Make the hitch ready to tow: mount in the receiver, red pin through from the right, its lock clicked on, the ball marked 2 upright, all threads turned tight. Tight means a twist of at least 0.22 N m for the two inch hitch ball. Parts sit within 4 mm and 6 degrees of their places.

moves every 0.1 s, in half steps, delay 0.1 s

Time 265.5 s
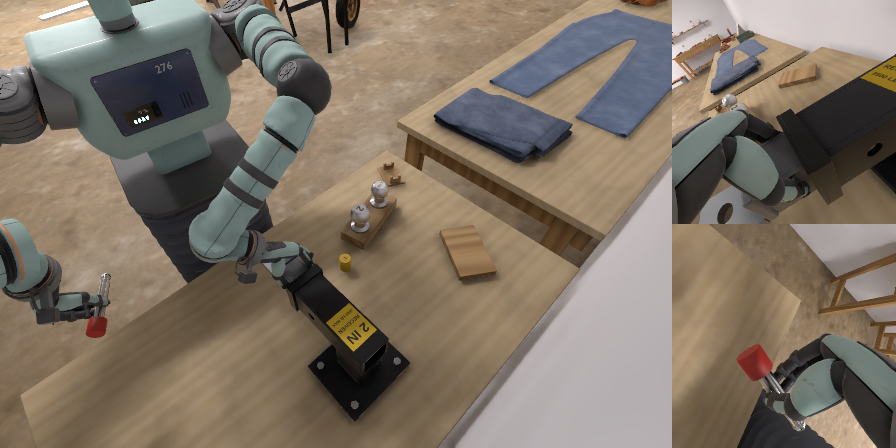C550 R393633321541583537416550480010t513527604i518549605m504549604e323580322 L473657346523594474427499432044t511486604i517430608m503430606e481579392

hold
L500498503500500500500t503474493i500513500m501512498
Lt501500500i500501500m500501500
L500494506t500501500i500499500m500499500
Lt500501500i500499500m500499500
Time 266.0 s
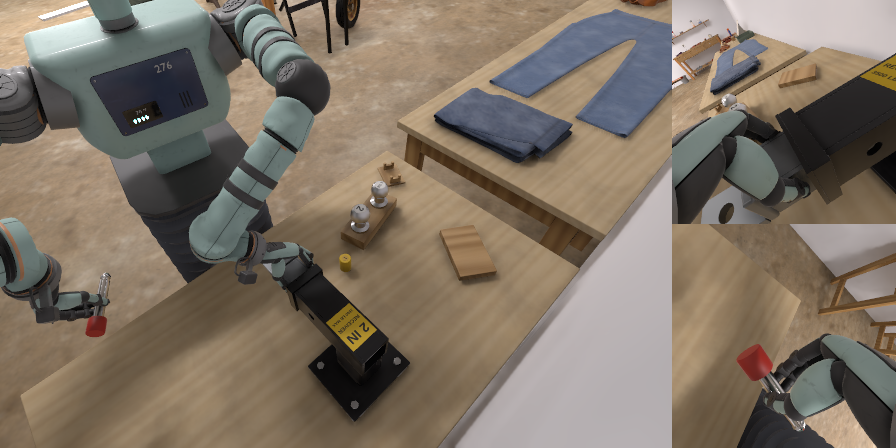C550 R393633321541583537416550480010t513527604i518549605m504549604e323580322 L473657346523594474427499432046t512487605i517429608m503429606e481579392

Lt500500499i500498501m500498500
Lt500501499i500497500m500497500
L496486507t501511499i500490498m500491499
L491464514t501516499i501487496m500492499
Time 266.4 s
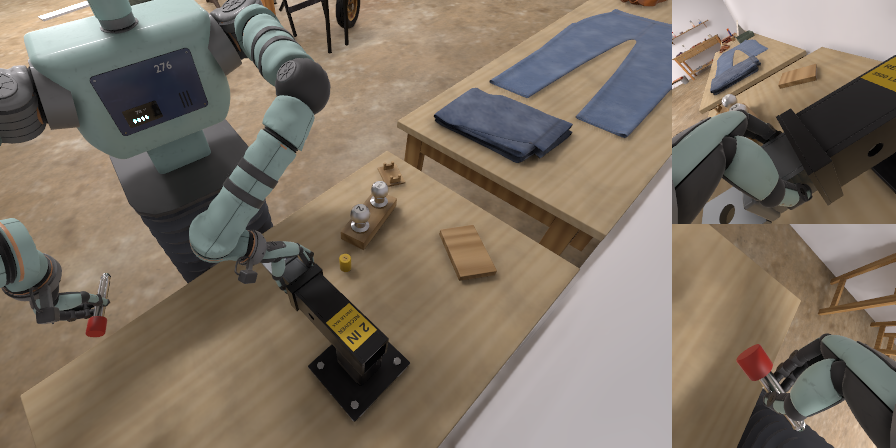C550 R393633321541583537416550480010t513527604i518549605m504549604e323580322 L473657346523594474427499432052t511490604i517425608m503427606e481579392

L489444517t501500501m501505500
L486430520t501499501m501507500
L494420526503488503500t501497501i500496499m501500500
L509416536505468507500t501479498i500512502m500504499
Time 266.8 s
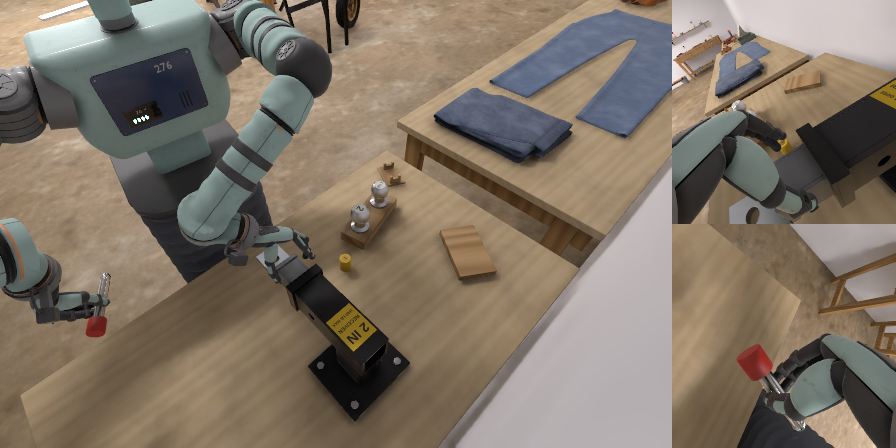C550 R393633321541583537416550480010t513527604i518549605m504549604e323580322 L471648348523594474427499432066t512498604i518417606m503424606e482570394

L523432541508452509500t500499500i500499500m500503500e525468523
L536464541510444513500t500498500i500503499m500505500e532496521
L545494540510438516500t500504500i500504498m500503500e542520525
L546514539508438515500i500508499
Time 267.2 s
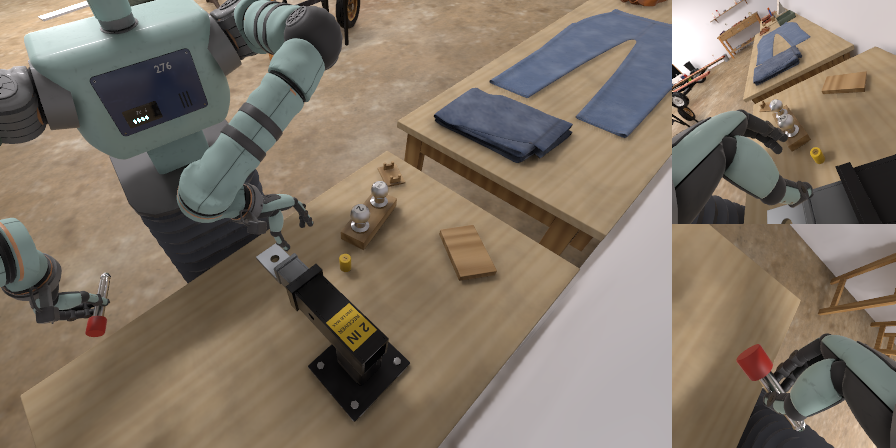C550 R393633321541583537416550480010t513527604i518549605m504549604e323580322 L474633357523596486452498412054t513490605i518419606m504429605e488563399

L546530539506438515500i500509500
L545538540503438515500t501483498i500508501m500507499
L546552541501438517500t503464490i500520498m500513497
L548568540499438517500t499502500i500502499m500499500
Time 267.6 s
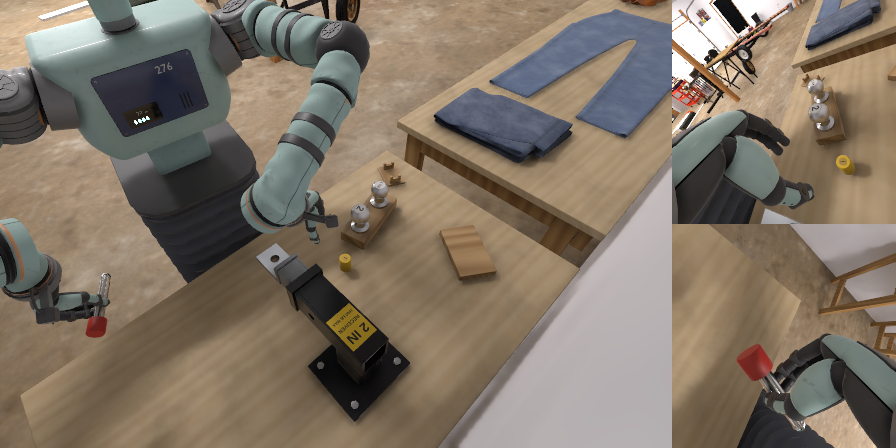C550 R393633321541583537416550480010t513527604i518549605m504549604e323580322 L484639365514599499499499400044t513488604i518430606m504432605e499572406

L546586536496444515500t499513501i500498499m500496501
L541602532495450512500t498522504i500492501m500492502
L529596524495464509500
L513574513496482505500t500504500i500498500
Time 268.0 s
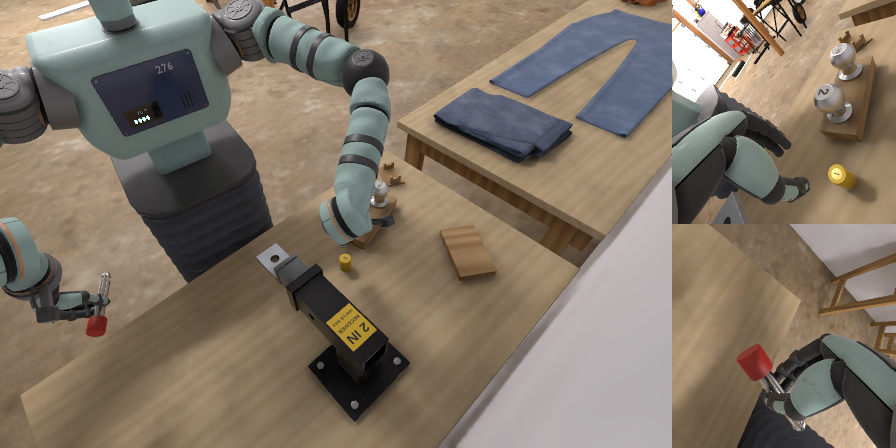C550 R393633321541583537416550480010t513527604i518549605m504549604e323580322 L494659373502600501542500409040t513486604i518433605m504433605e508590417

L503544505499494502500
L499516504
L497500503
L499496502
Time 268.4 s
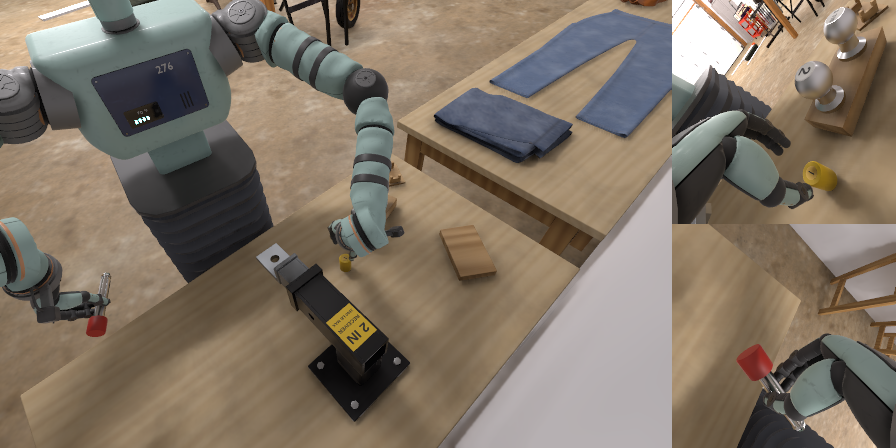C550 R393633321541583537416550480010t513527604i518549605m504549604e323580322 L496670374499600501550501413046t513490604i518431605m504431606e508598418

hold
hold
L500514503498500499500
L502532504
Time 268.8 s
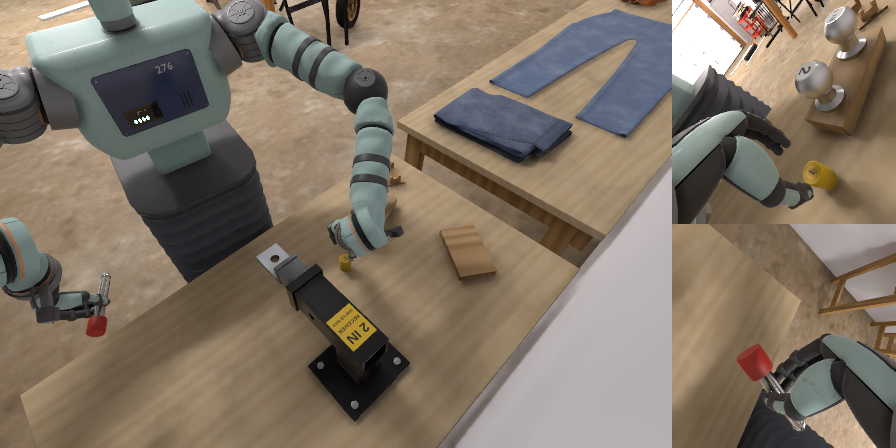C550 R393633321541583537416550480010t513527604i518549605m504549604e323580322 L496670374500600500549500413046t513490604i518431605m504431606e508598418

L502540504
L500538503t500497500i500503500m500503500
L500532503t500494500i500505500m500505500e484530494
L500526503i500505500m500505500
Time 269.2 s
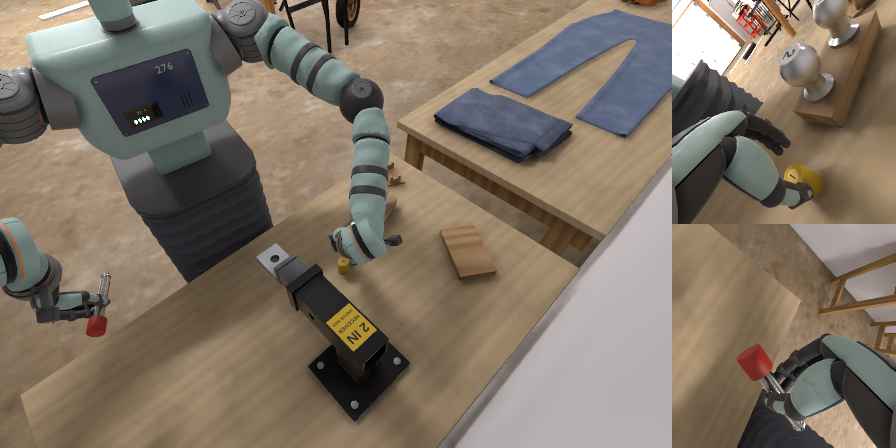C550 R393633321541583537416550480010t513527604i518549605m504549604e323580322 L496679374500600500549500413045t513489604i518432605m504432606e506603417

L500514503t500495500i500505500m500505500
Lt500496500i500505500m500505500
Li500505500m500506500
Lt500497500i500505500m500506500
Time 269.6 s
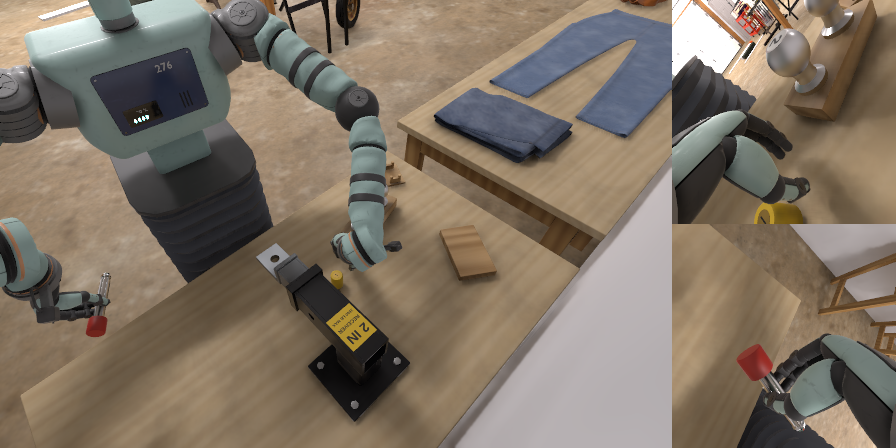C550 R393633321541583537416550480010t513527604i518549605m504549604e323580322 L496683374500600500549500413033t513483604i518438605m504438606e504607417

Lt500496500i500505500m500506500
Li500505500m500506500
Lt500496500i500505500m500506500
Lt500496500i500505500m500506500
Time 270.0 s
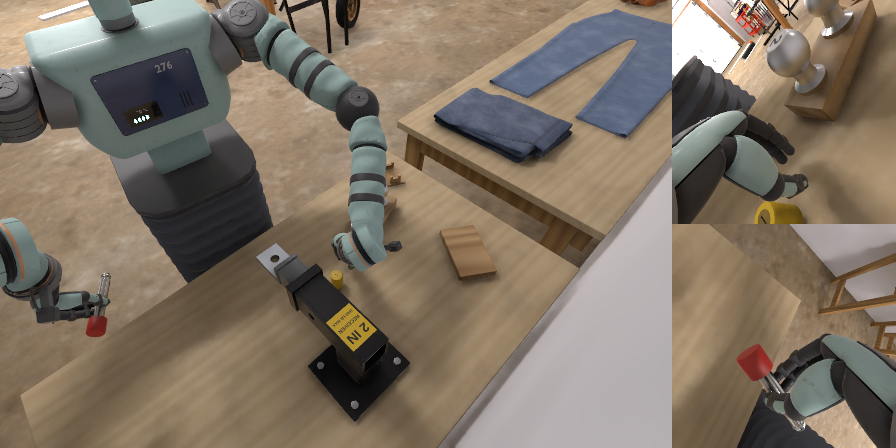C550 R393633321541583537416550480010t513527604i518549605m504549604e323580322 L496683374500600500549500413024t513480604i518443605m504444606e504606417

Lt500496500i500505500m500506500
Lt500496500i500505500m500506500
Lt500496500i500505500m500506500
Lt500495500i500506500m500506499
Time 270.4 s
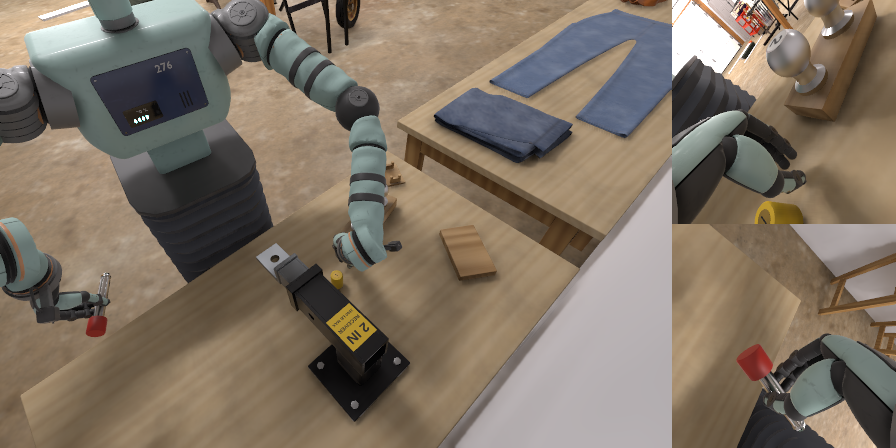C550 R393633321541583537416550480010t513527604i518549605m504549604e323580322 L496683374500600500549500413012t513475604i518450605m504453606e504606417

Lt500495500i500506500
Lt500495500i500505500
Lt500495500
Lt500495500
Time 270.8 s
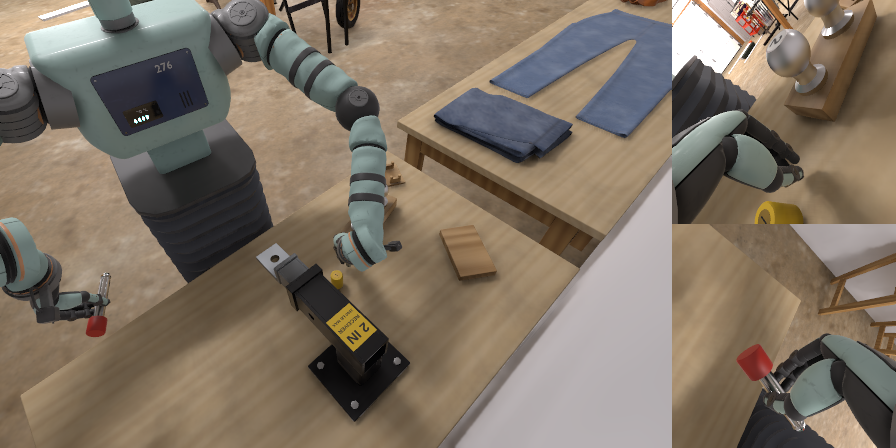C550 R393633321541583537416550480010t513527604i518549605m504549604e323580322 L496683374500600500549500413001t513471605i518456606m504458605e504606417

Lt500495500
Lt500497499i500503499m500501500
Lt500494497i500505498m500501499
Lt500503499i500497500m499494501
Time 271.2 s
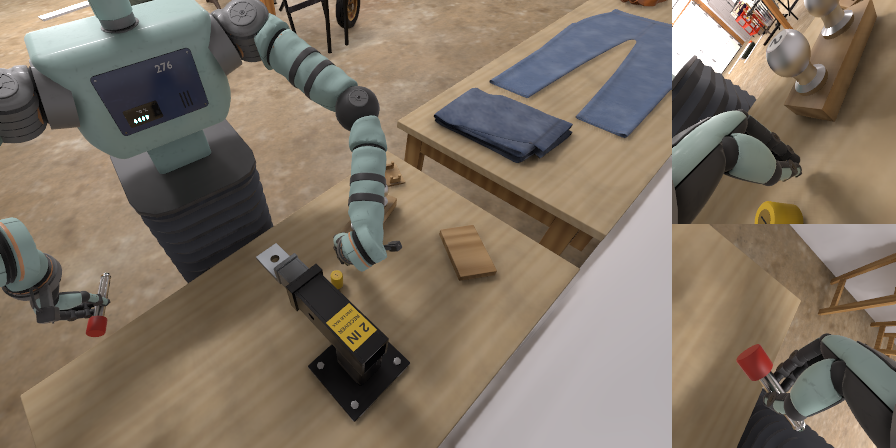C550 R393633321541583537416550480010t513527604i518549605m504549604e323580322 L496683374500600500549500413000t513466605i518457606m504458605e504606417

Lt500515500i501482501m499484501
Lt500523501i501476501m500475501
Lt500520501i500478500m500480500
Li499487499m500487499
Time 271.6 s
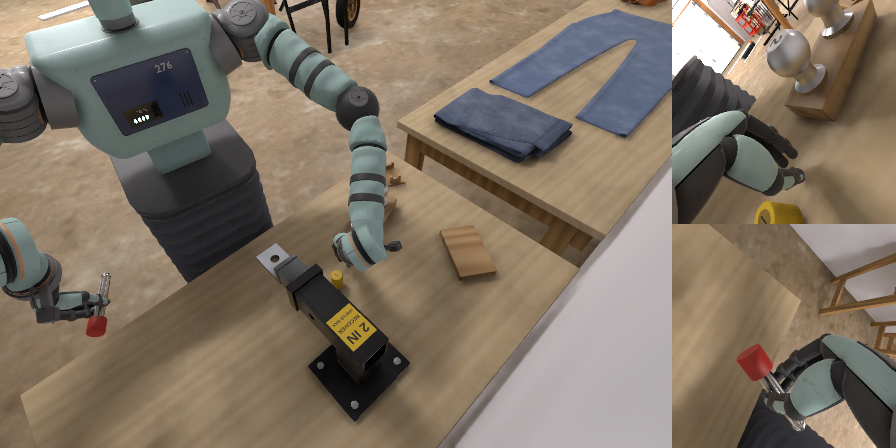C550 R393633321541583537416550480010t513527604i518549605m504549604e323580322 L496683374500600500549500413021t513477605i519444607m503445606e504606417

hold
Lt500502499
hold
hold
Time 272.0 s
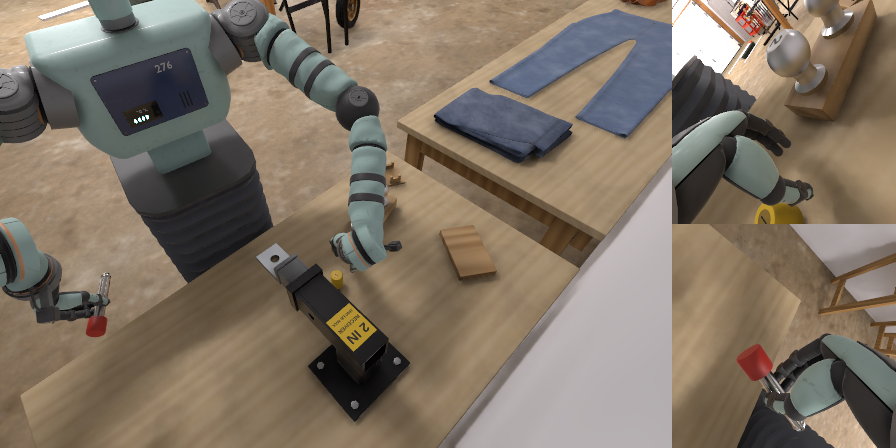C550 R393633321541583537416550480010t513527604i518549605m504549604e323580322 L496683374500600500549500413045t513489605i518431606m503432605e504606417

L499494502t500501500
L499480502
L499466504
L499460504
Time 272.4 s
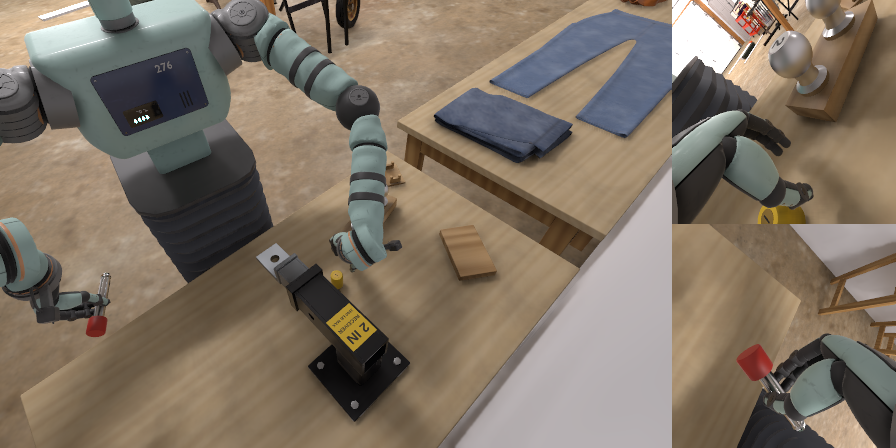C550 R393633321541583537416550480010t513527604i518549605m504549604e323580322 L496682374500600500549500413046t513490604i518431606m503432605e505605417

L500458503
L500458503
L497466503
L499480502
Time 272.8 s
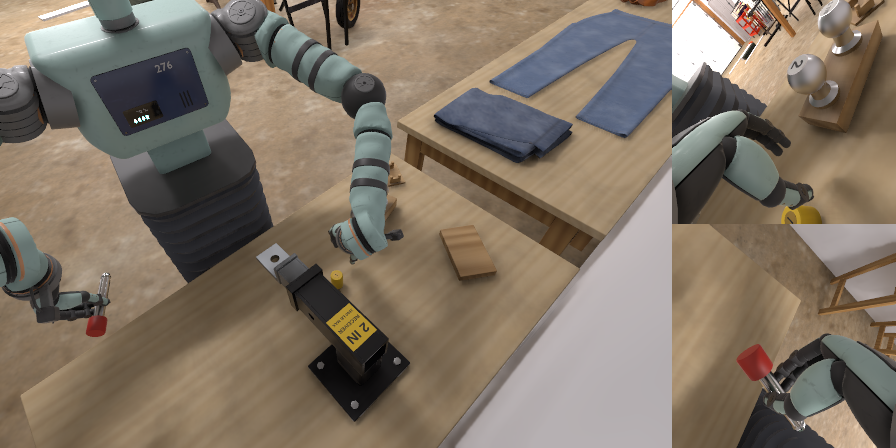C550 R393633321541583537416550480010t513527604i518549605m504549604e323580322 L496673374500600500549499413046t513490604i518431606m503432605e508600419

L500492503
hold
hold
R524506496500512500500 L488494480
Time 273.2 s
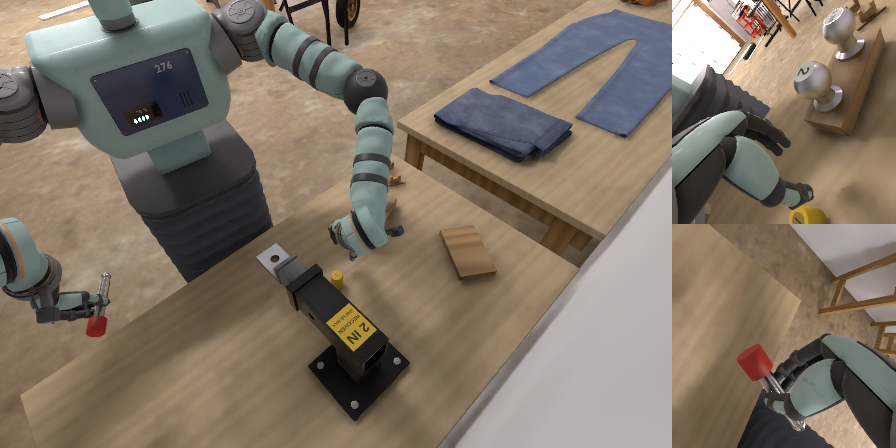C550 R393633321541583537416550480010t513527604i518549605m504549604e323580322 L496670374500600500549500413046t513490604i518431606m503432605e508599419

R549516489500526497500 L479492456
R572526482500538497500 L477498449
R592534478498548496500 L478502455
R602536481498552493500 L485502474
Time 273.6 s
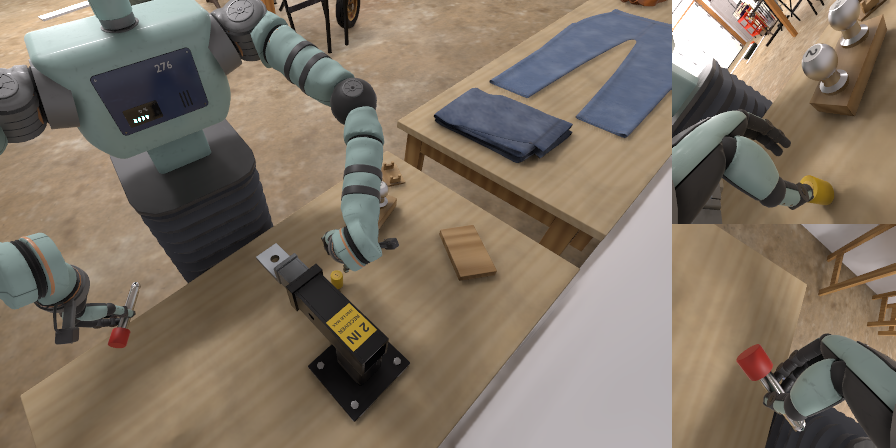C550 R406638317549583527414551499010t513527604i518549605m504549604e331585320 L492670365500600500549500413046t513490604i518431606m503432605e502599411

R605536486498552493500 L495498493
R606534489498550496500
R607532491497550495500
R609532492495550496500
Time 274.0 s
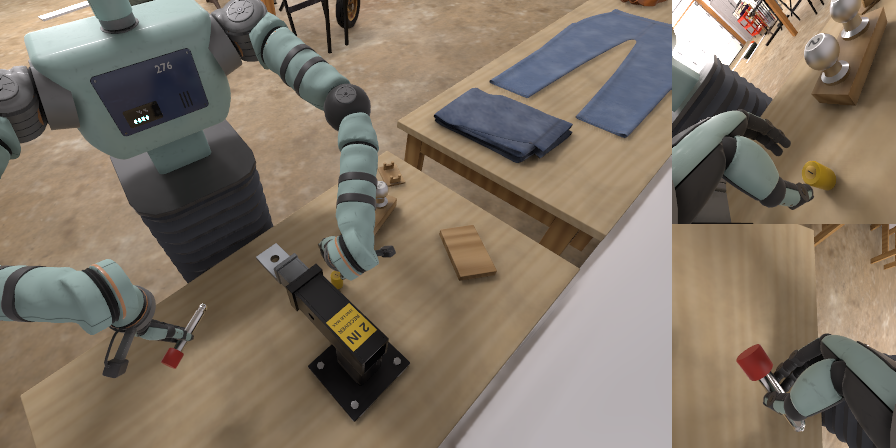C550 R430647312558581506422554531010t513527604i518549605m504549604e350597319 L491670363500600500549500413046t513490604i518431606m503432605e499600408

R610532496495548496500
R610530503495544496500e604536538
R606524513495540496500
R587516524495528496500 L499496504500498500500
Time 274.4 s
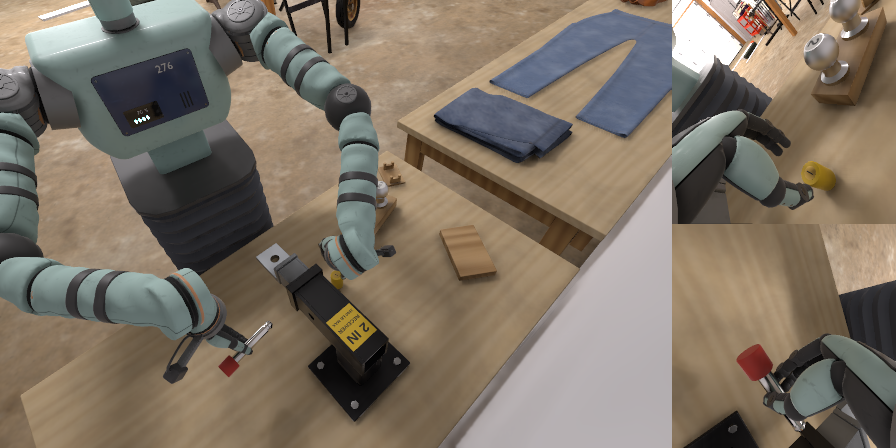C550 R454655311557580484438556555010t513527604i518549605m504549604e373605325 L491671363500600500549500413046t513490604i518431606m503432605e499600408

R561506527497516497500
R530498517
hold
hold
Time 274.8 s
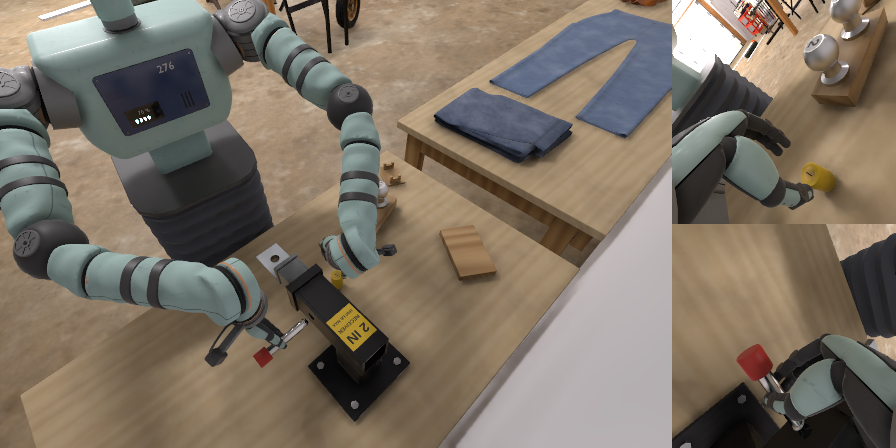C550 R466657315556580477444557561010t513527604i518549605m504549604e386606332 L491670363500600500550500413046t513490604i518431606m503432605e499600408

R496496502
hold
hold
R502496501
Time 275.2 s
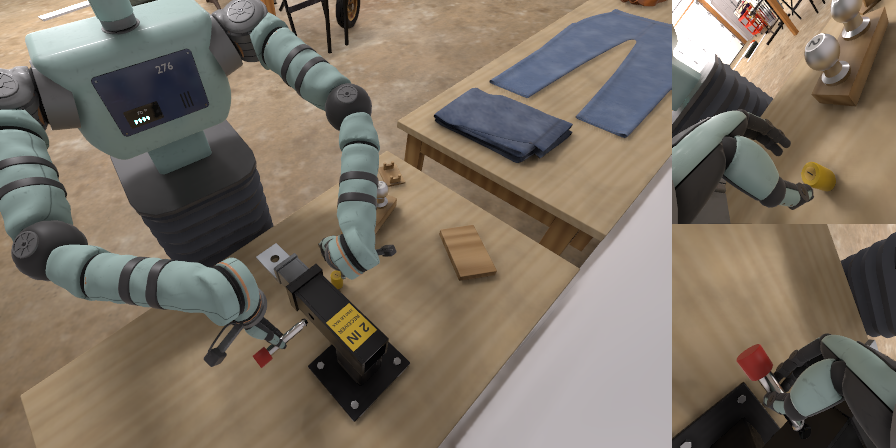C550 R465657315556579477445557561010t513527604i518549605m504549604e386606332 L491670363500600500550500413046t513490604i518431606m503432605e499600408

hold
R499494502
hold
hold
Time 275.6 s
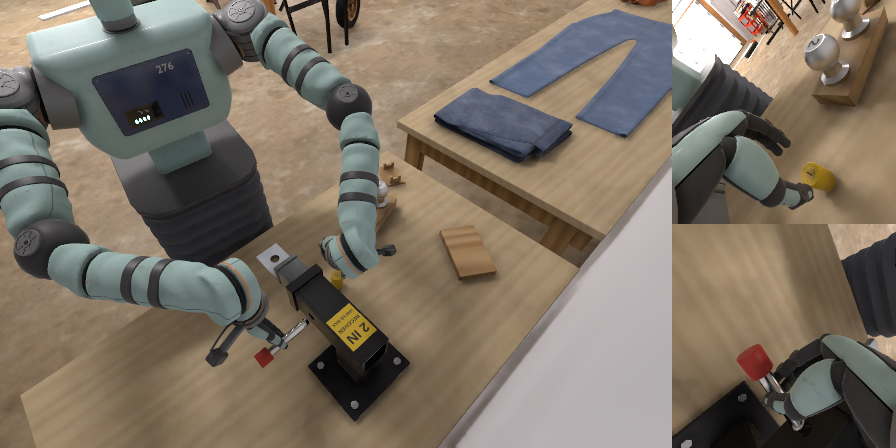C550 R466657314556579477445557561010t513527604i518549605m504549604e387606332 L491670363500600500550500413046t513490604i518431606m503432605e499600408

hold
L496516502500502500500
L496534502
L496538502
L496536502t500497500i500503500m500502500
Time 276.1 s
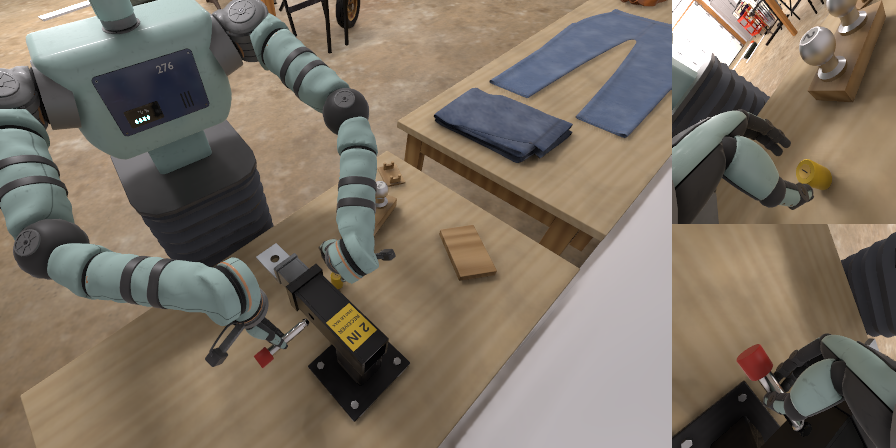C550 R466657314556579477445557561010t513527604i518549605m504549604e387606332 L491673363500600500549500413046t513490604i518431606m503432605e497602407

L497532503t500495500i500505500m500505500
L497524503t500495500
L497512503t500495500i500505500m500505500
Lt500496500i500506500m500505500
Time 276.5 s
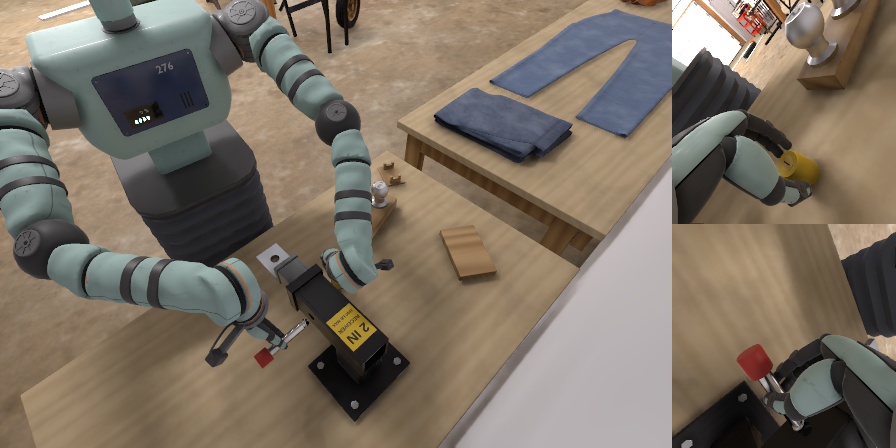C550 R466657314556579477445557561010t513527604i518549605m504549604e387606332 L491682363500600500549500413039t513487604i518435606m503435605e493607406

Lt500496500i500506500m500505500
Lt500496500i500506500m500505500
Lt500496500i500506500m500505500
Lt500496500i500504500m500505500
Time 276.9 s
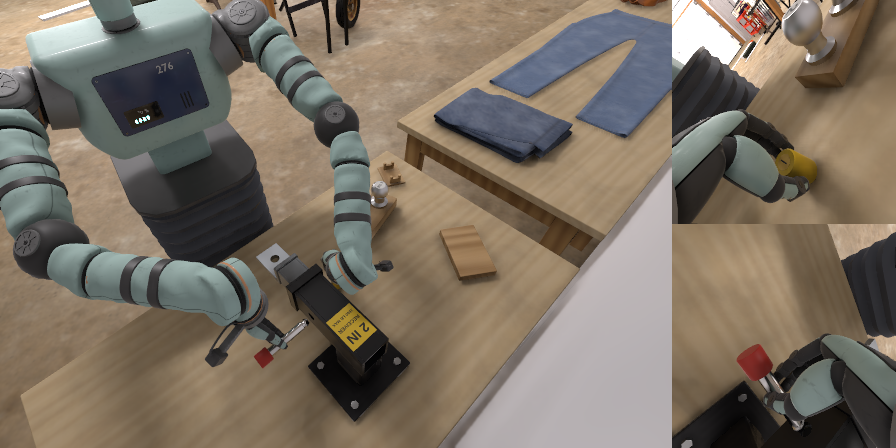C550 R466657314556579477445557561010t513527604i518549605m504549604e387606332 L491683363500600500549500413029t513483604i518441606m503441605e493607405

Lt500501500i500500499m500505500
Lt500499500i500503499m501500500
Lt501488498i500509498m500502499
Lt502479494i499514496m500504498
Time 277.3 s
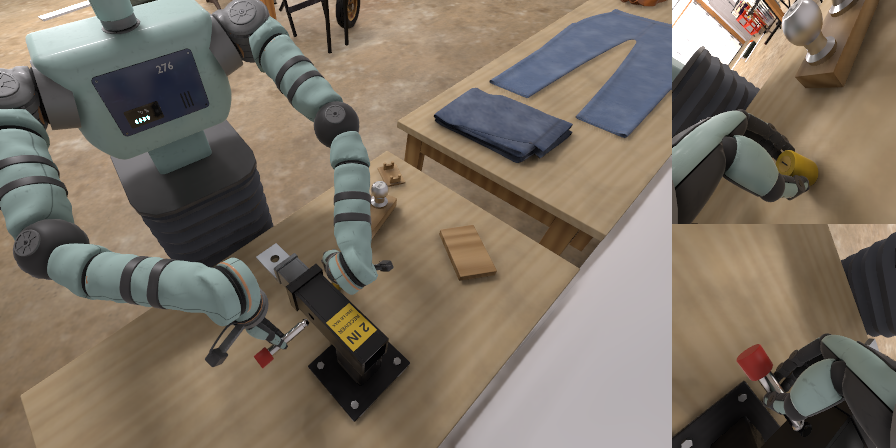C550 R466657314556579477445557561010t513527604i518549605m504549604e387606332 L491683363500600500549500413025t513482605i518444605m503445605e493607405

Lt502479494m500505498
L497488503t502480494i499514496m501507498
L497478503t502480494
L497474503i500515495
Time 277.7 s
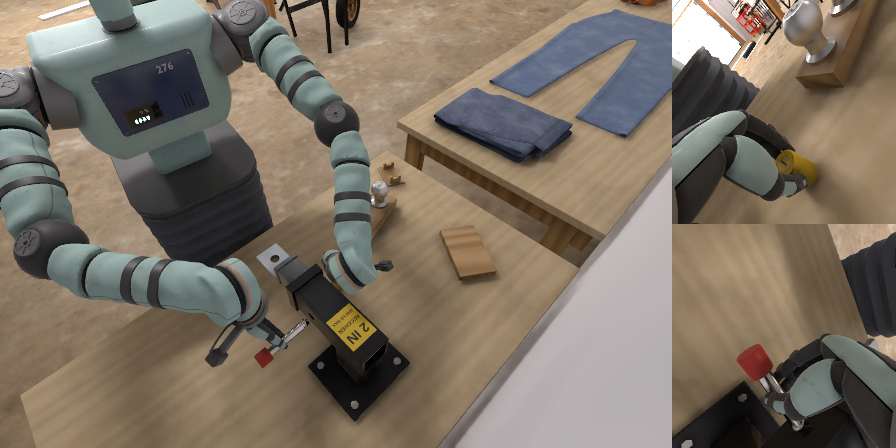C550 R466657314556579477445557561010t513527604i518549605m504549604e387606332 L491682363500600500549500413022t513479604i517445605m503445605e494607406

L499474504t502479493m500507497
L497482503t502476492i499517494m500508497
Lt503474490i498518493m500509496
Lt503473490i498519493
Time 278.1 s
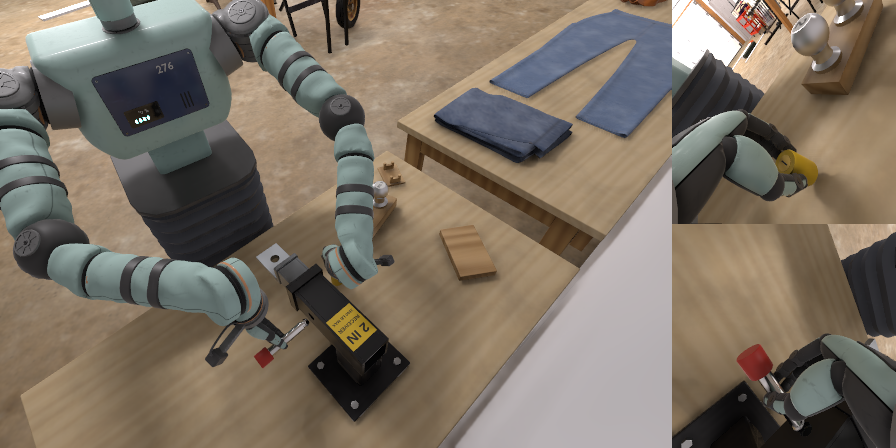C550 R466657314556579477445557561010t513527604i518549605m504549604e387606332 L491678363500600500549500413021t512479604i519446606m503445605e496604406

Lt504473490
R497496503
R499498510496500502500
R503498515495500503500
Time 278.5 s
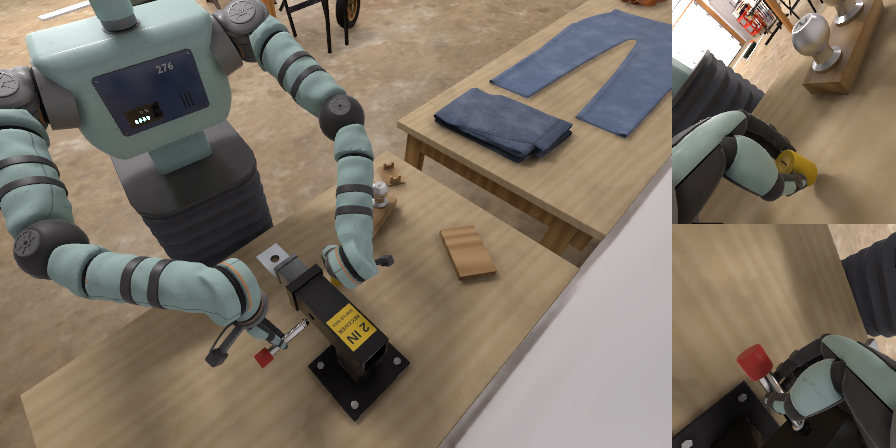C550 R466657314556579477445557561010t513527604i518549605m504549604e387606332 L491678362500600500549500413021t512479604i518446606m503445605e496604406

R506496515497498503500
R508496515
R510496513
R507496511
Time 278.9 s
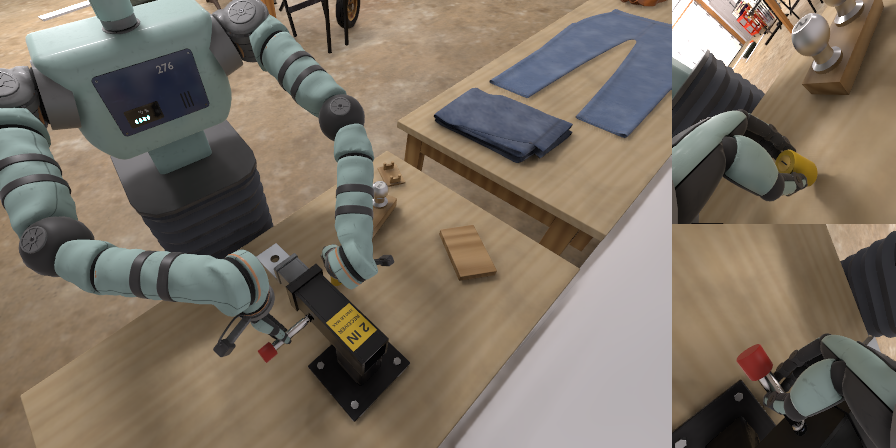C550 R467658317555580475443557559010t513527604i518549605m504549604e389605333 L491678363500600500549500413021t512479604i518446606m503445605e496604406

R502496507
hold
hold
hold
hold
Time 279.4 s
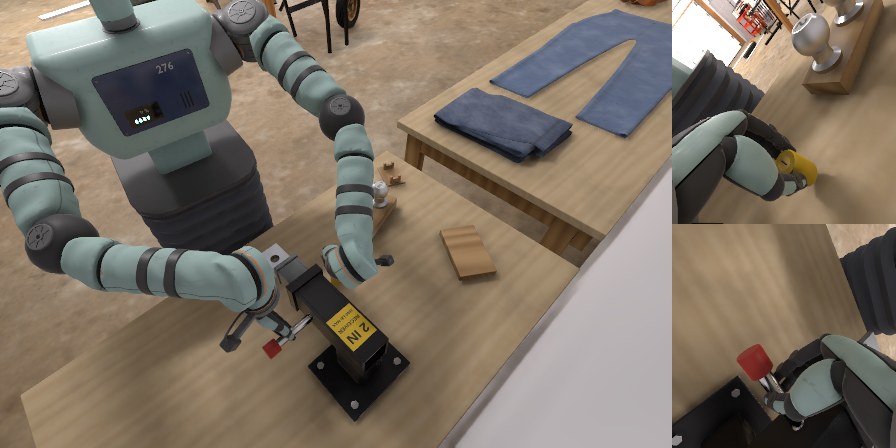C550 R469658318555580475443557559010t513527604i518549605m504549604e390605334 L491678363500600500549500413021t512479604i518446606m503445605e496604406

hold
R496496502
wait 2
R504496508
R511496517
R516494521
R517494520
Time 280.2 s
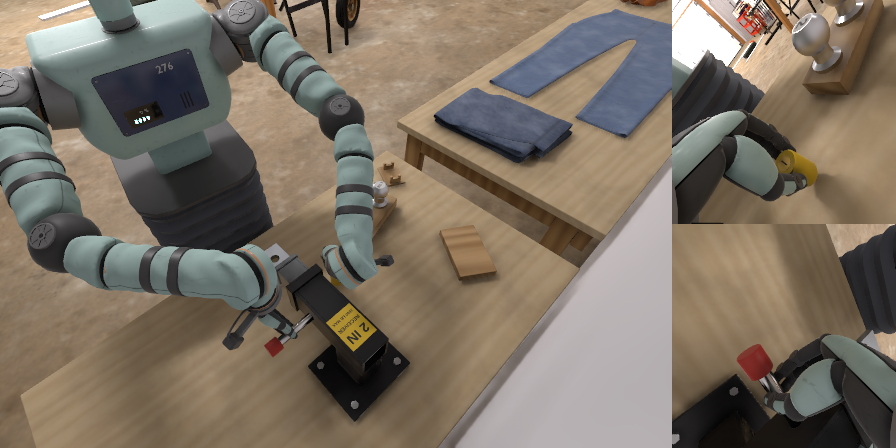C550 R470658320555580475443557559010t513527604i518549605m504549604e391605335 L491678362500600500549500413021t512479604i518446606m503445605e496604406

R516494518
R513496519t501512496i499492497m500495498
R507496511499502502500t500504499i499497499m500498499
Rt500499500i500501500m500501500
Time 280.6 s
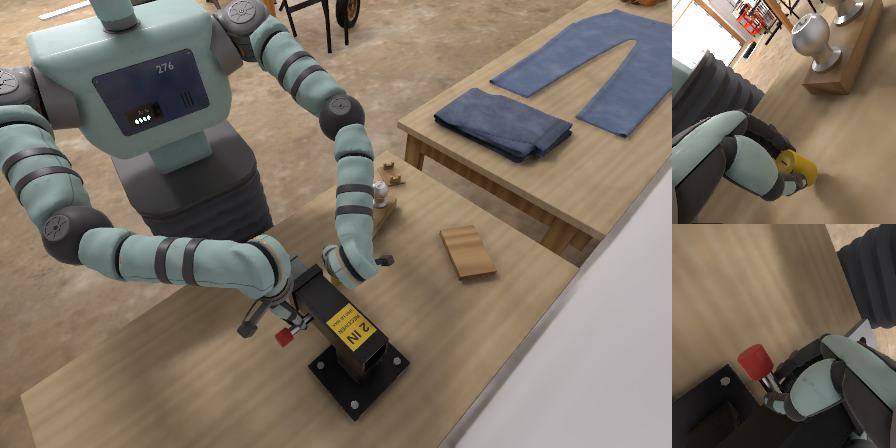C550 R475658324555580475443557559010t513527604i518549605m504549604e395605337 L491678363500600500549500413021t512479604i518446606m503445605e496604406

Rt500499500i500501500m500502500
Rt500498500i500502500m500502500 L497496503
Rt500497500i500502500m500503500
Rt500495500i500506500m500505500
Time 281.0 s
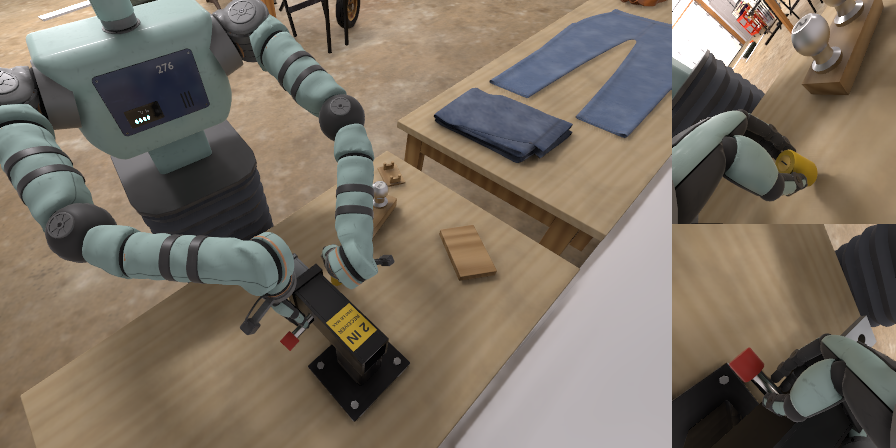C550 R475657324554580475443557559013t513525604i518551606m503551604e396604338 L491678363500600500549500413021t512479604i518446606m503445605e496604406

Rt500497500i500506500m500505501
Rm500504501
hold
R496498502500498497500t500498500i500502499m500503500
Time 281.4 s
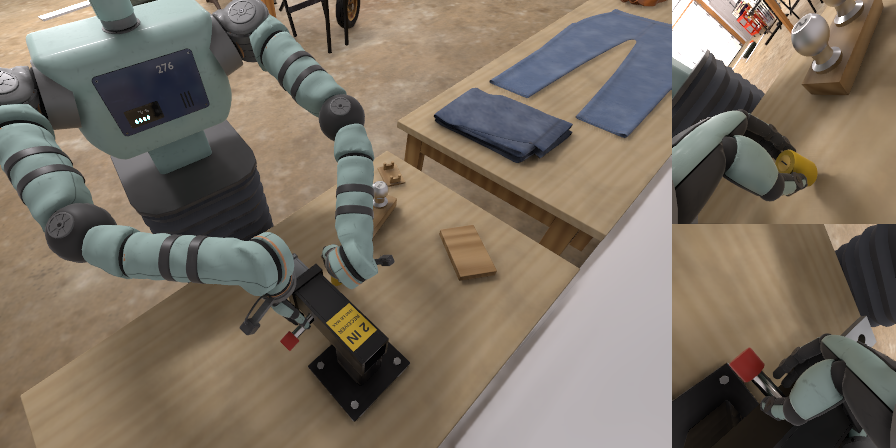C550 R475657324554580475443557559023t513521604i518557606m503556605e396604338 L491678363500600500549500413021t512479604i518446606m503445605e496604406

R493498499496492492500t500492500i500507499m500508500
R491500498490484487500t500491500i500509500m500509500
R487502494485472477500
R484504491483464470500 Lt505473490i499520492
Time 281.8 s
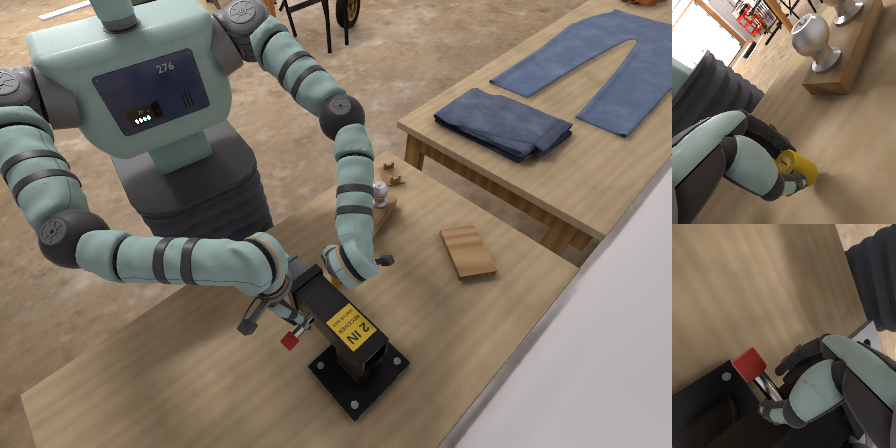C550 R474658323560576475443562553035t513516604i518563605m503563605e392606336 L491678363500600500549500413021t512479604i518446606m503445605e496604406

R485504490484460466500
R485504490487460463500
R485504490489460460500
R486506488492458460500
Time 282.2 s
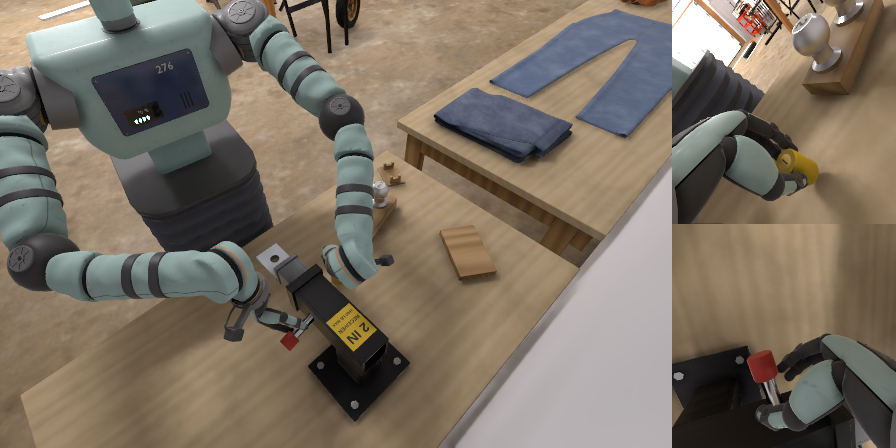C550 R472658321582556488449581528042t513512604i518567605m503566605e377614330 L491678363500600500549500413020t513479604i521446606m503446605e496604406

R487506487497460461500
R487506487498460462500
R487506487499460460500
R490506487503460459500 Li495520491m501507497
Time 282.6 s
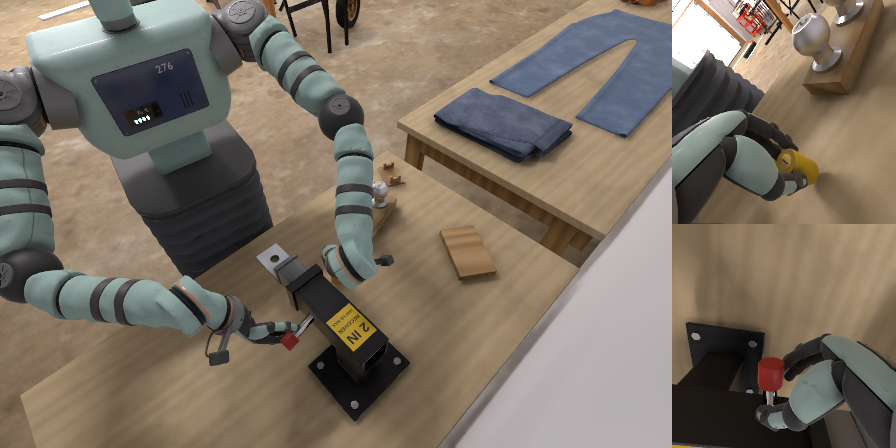C550 R470659319595528515470595512042t513512604i518567605m503566605e365623331 L491678363500600500549500413020t513479604i521446606m503446605e496604406

R492506488507460461500
R491506489510462464500
R494504492509468471500
R497500495507478480500 Li503519493m500506498
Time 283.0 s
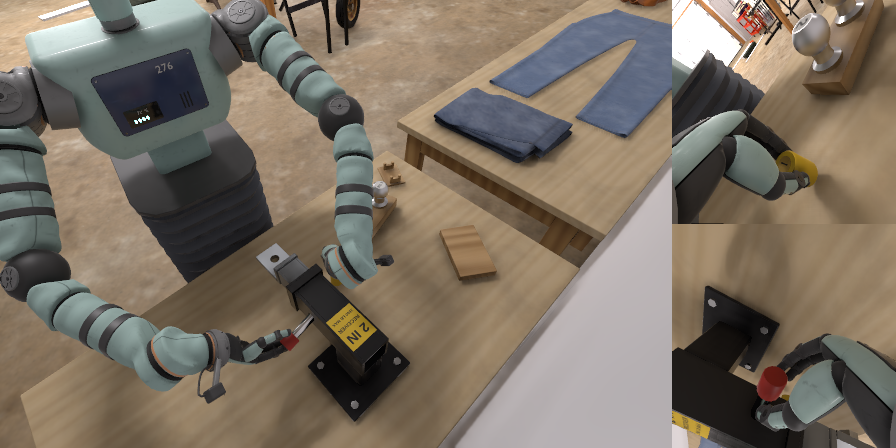C550 R468660317591503541492599511042t513512604i518567605m503566605e366626334 L491678363500600500549500413021t515479605i514446605m504446604e496604406

R499498502502488488500
Lt499473490
hold
hold
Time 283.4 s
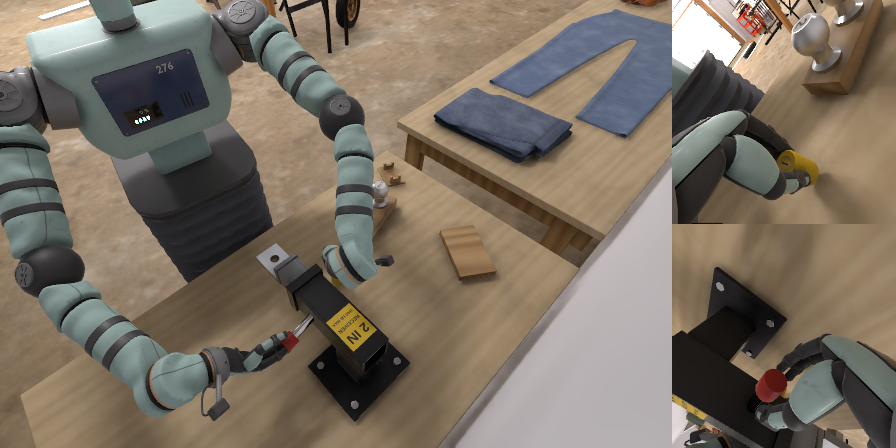C550 R468661316584489553504599515042t513512604i518567605m503566605e371625334 L491678363500600500549500413021t517479605i516446605m503446605e496604406

R500498500501496498500
R504498495503490500500
R508498496503488500500
R506496500503490497500 Lt499473490i500520492
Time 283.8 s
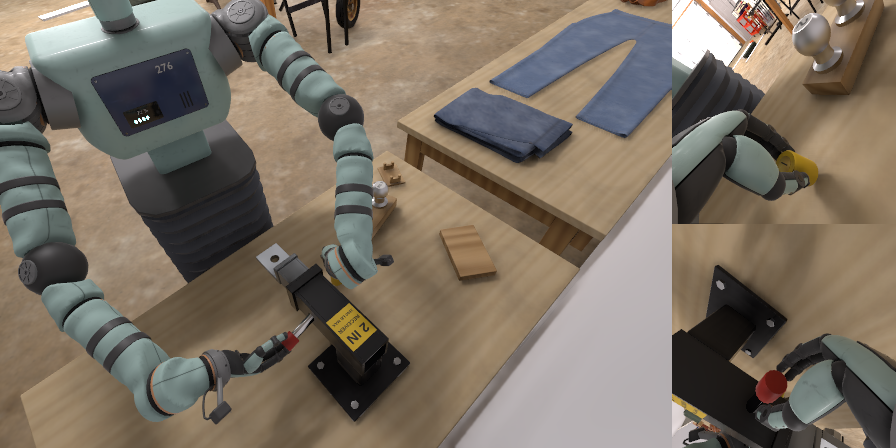C550 R468661316582488556504599516042t513512604i518567605m503566605e376623335 L491678363500600500549500413021t515479605i517446605m503446605e496604406

R502494501501494498500
hold
hold
Rt500503500i500497500m500497500
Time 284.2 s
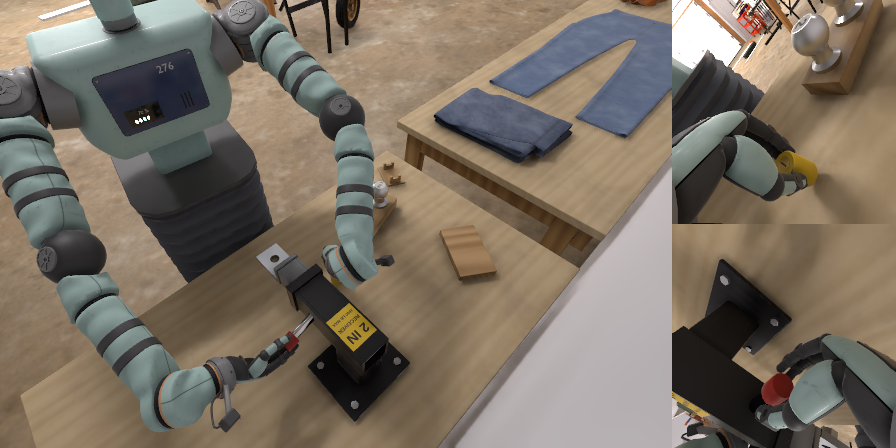C550 R470661315579486560504598518042t513512604i518567605m503566605e385618336 L491678363500600500549500413021t512479604i517446605m503445605e496604406

Rt500505500i500495500m500495500
Ri500495500m500495500
Rt500504500i500495500m500495500
Rt499504500i500495500m500495500
